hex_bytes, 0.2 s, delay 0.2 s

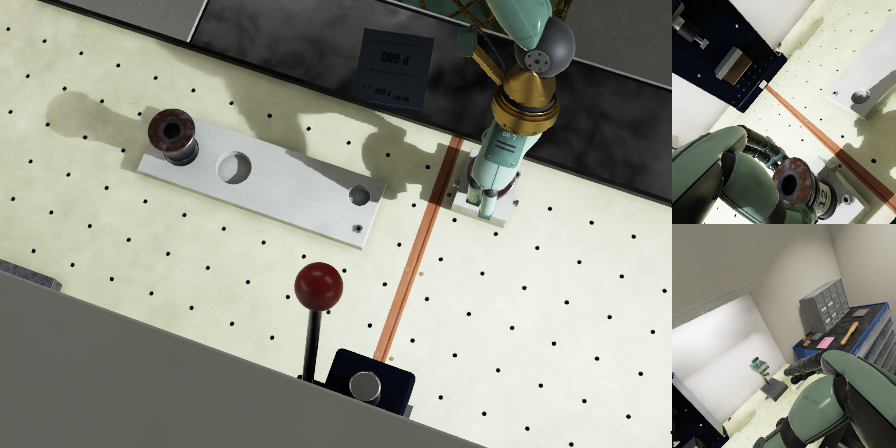R -69 741 711, 17 36 -92, -98 9 -15, 81, tips 13 -10 103, 18 89 104, 3 90 105. L 133 1098 372, 7 99 12, 36 -14 92, 43, tips 13 -8 104, 17 -64 105, 3 -64 105. Camera 1182, -3 96 28, 100 3 0

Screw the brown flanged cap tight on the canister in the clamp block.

8037FA80D80080080000080080080080080080080080080080780380480880BCE9A71800800800800800800800800800
